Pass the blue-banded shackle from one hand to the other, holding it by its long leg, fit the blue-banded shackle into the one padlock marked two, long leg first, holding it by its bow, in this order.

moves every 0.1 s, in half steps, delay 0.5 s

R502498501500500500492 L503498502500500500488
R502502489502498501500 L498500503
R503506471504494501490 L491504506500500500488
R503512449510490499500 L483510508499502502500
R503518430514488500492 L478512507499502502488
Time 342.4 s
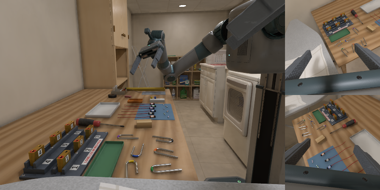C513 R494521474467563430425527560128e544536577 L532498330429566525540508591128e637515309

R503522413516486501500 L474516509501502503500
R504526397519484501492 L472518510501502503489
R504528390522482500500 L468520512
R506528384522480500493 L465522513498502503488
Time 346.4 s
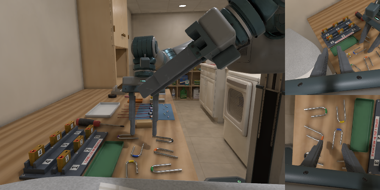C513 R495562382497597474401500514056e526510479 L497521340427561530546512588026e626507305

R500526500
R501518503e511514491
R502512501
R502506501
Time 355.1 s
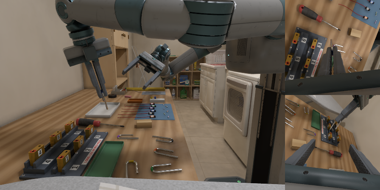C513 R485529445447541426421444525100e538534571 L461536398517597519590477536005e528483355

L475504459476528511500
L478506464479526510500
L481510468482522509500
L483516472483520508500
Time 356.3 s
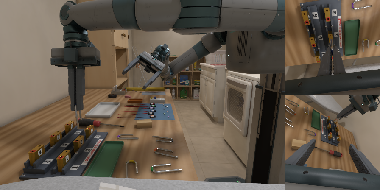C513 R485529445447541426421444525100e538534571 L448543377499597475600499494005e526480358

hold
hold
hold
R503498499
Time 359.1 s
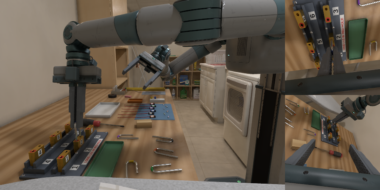C513 R486529444447541426421444525100e538534571 L447554376498596474600500492005e527485358

L502506501
L502508501
L502498501
hold
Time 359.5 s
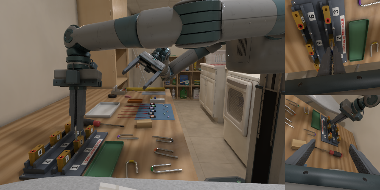C513 R486529444447541426421444525100e538534571 L447556376498596474600500492005e527486359

hold
hold
hold
hold
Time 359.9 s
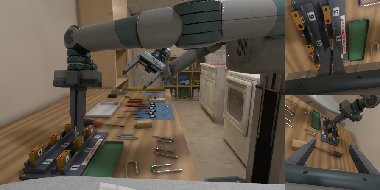C513 R486529444447541426421444525100e538534571 L447556376497596473600500492005e527486359

L502498501500500500519
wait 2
L504498501
L504498501500500500536
L505486503
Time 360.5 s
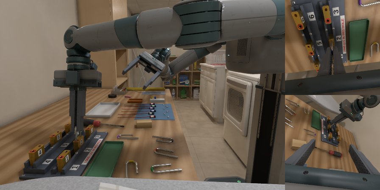C513 R486529444447541426421444525100e538534571 L447556376498596473600500492005e527486359

L503466507
L503444514
L503430517
L505426518
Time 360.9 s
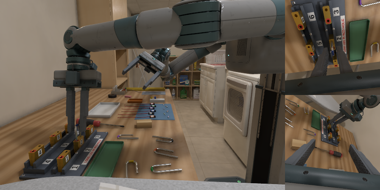C513 R486529444447541426421444525100e538534571 L447556376498596473600500492038e527486359

L503428517
L504438515
L504448512
L503464509
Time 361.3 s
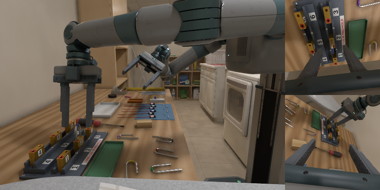C513 R486529444447541426421444525100e538534571 L447550377498596473600500492060e526482359

L504478505
hold
hold
hold
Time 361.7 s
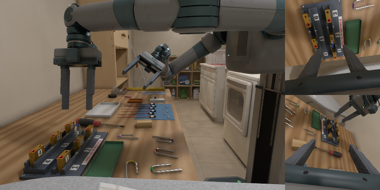C513 R486529444447541426421444525100e538534571 L447539380498596473600500492060e525476360

hold
L502498501
hold
hold
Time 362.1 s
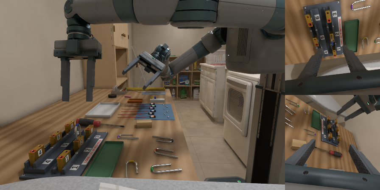C513 R486529444447541426421444525100e538534571 L448535381498596473600500492060e525475360

hold
hold
hold
hold
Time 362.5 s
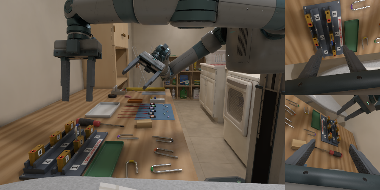C513 R486529444447541426421444525100e538534571 L448535381498596473600500492060e525475360

hold
hold
hold
hold
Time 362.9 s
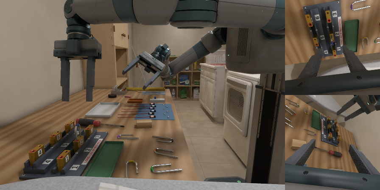C513 R486529444447541426421444525100e538534571 L447535381498596473600500492060e525475360

done
